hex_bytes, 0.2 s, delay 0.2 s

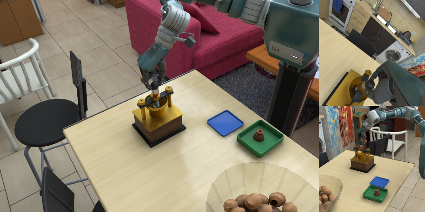R -57 586 752, 0 100 1, -84 1 -53, 10, tips 16 29 124, 15 64 125, 6 45 63, -10 42 56, -22 42 51. Camera 796, -5 67 74, 100 7 0

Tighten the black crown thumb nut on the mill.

7FC7F88007FC802D03FFF7F080F7F68008008008008008007FD80F7FE800800800
